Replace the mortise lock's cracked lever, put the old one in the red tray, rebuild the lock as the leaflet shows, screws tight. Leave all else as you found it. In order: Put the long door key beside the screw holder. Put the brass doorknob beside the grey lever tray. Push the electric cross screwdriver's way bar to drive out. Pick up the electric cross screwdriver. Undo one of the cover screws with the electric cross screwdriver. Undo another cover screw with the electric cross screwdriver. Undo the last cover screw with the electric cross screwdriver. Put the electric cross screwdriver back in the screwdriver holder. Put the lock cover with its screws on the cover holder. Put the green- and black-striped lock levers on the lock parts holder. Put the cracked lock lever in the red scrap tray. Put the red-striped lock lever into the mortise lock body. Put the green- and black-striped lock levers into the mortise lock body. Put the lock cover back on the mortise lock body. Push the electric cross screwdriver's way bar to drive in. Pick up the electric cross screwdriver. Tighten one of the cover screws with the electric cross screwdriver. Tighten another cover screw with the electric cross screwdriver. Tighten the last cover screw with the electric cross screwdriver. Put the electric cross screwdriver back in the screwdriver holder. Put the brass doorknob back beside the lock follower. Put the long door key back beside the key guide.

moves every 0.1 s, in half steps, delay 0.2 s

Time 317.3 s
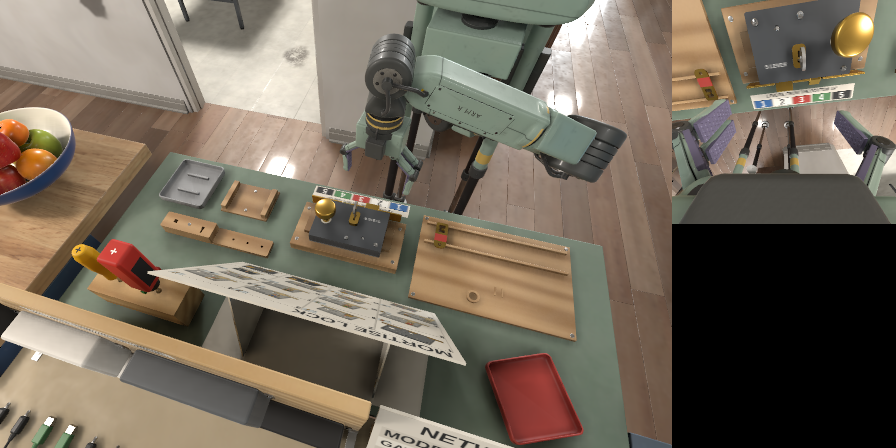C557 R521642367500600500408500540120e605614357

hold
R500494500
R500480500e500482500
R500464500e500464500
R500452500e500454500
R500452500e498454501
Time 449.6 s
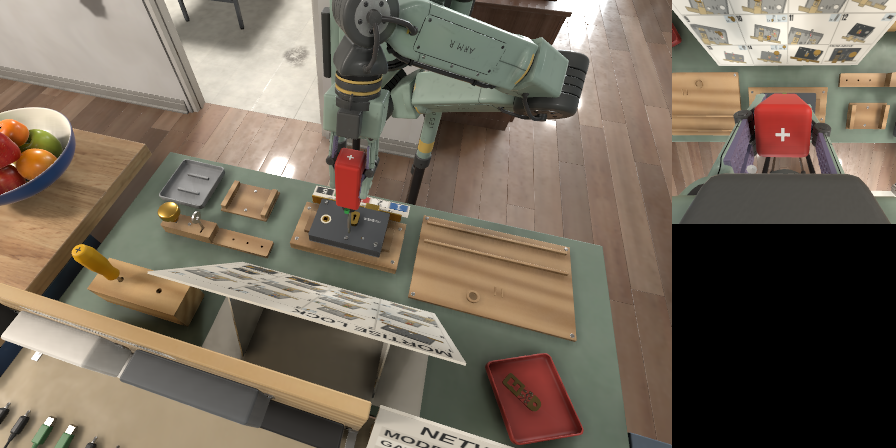C557 R507617344494596474404502528041e590597376

R556498485499498498500e532496551
R544500489499498498500e522496540
R524506494
R511510496
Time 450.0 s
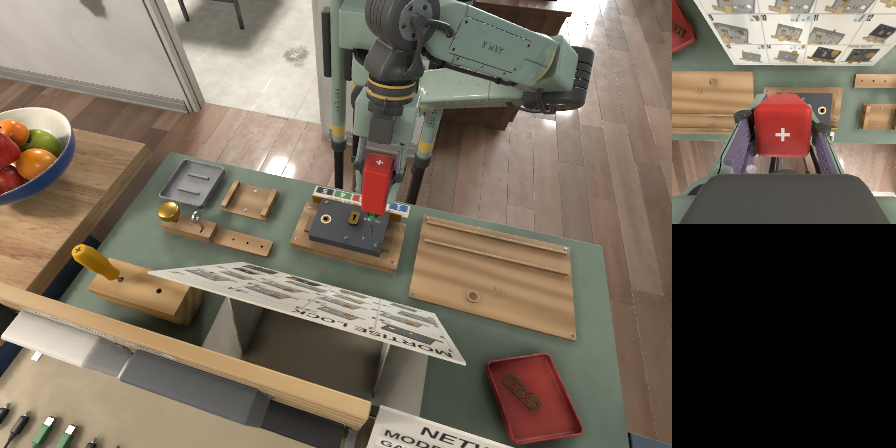C557 R519617341495596474404502527041e596599383

R504508498
R500502500
hold
R501500502
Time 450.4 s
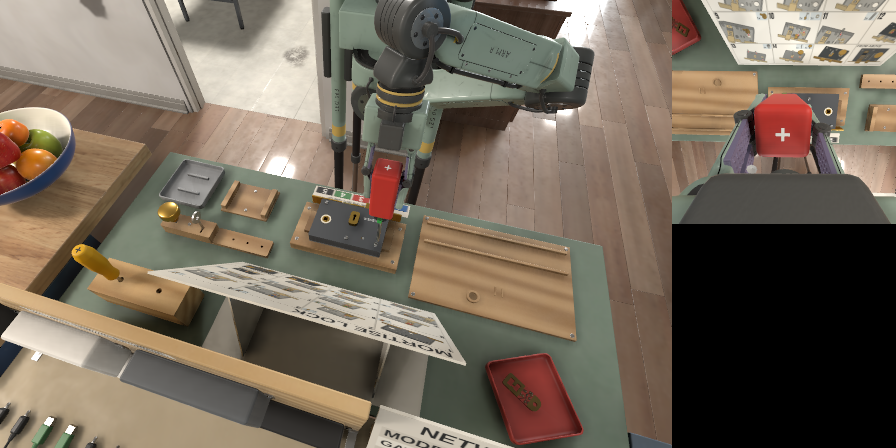C557 R521618340495596474404502527041e598601386

hold
R500498500
hold
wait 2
R498498501
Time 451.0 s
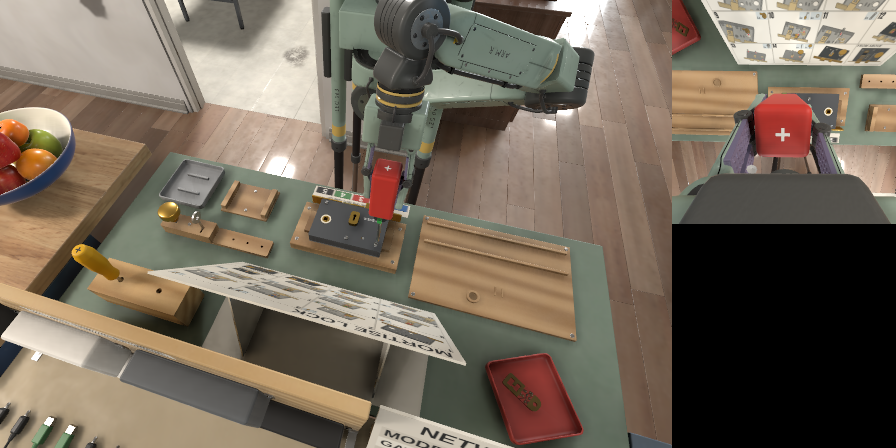C557 R521619340495596474404502527041e598601386

hold
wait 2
R499504503
R498510505
R499512503
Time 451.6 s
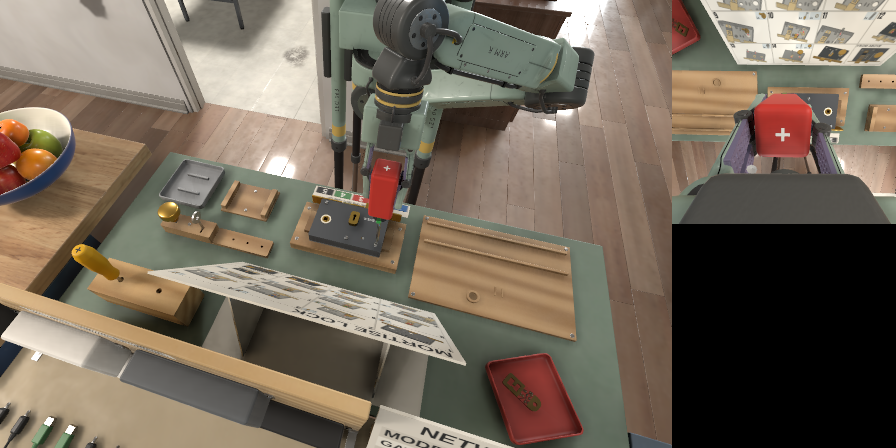C557 R521619340495596474404502527041e598601386

R500512500
R500512500
R501512502
R500512500
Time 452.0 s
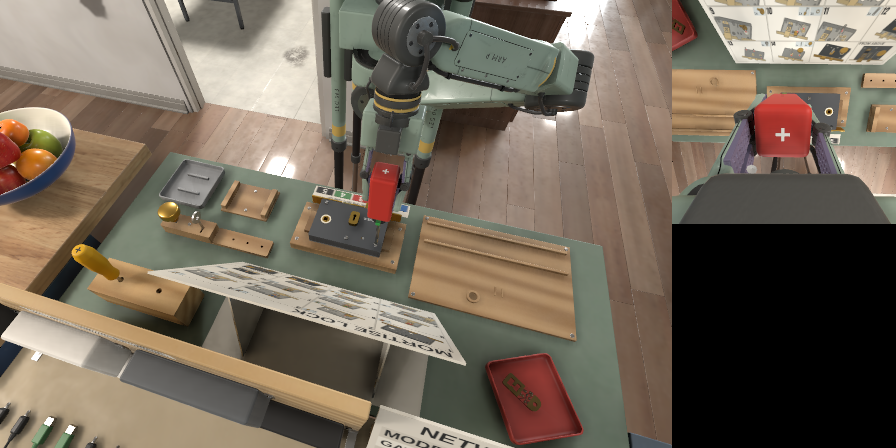C557 R520621340495596474404502527041e599602386

hold
R499512498
hold
hold
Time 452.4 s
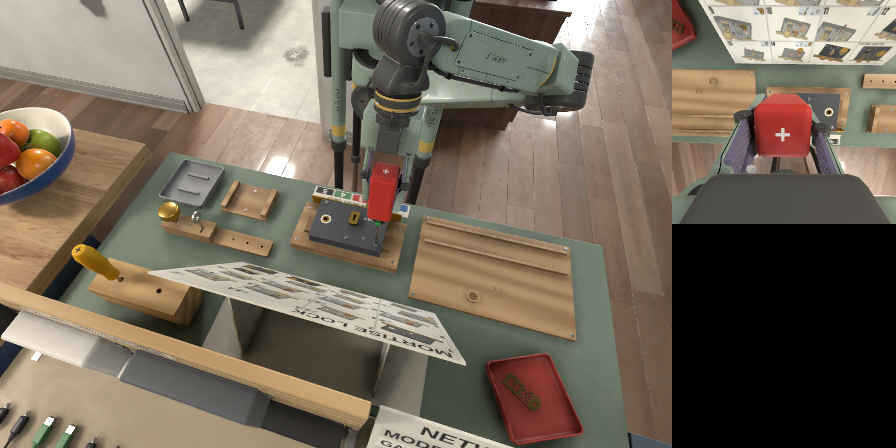C557 R520621340495596473404502526041e599603386

hold
R499514498
hold
R499514498502500499500
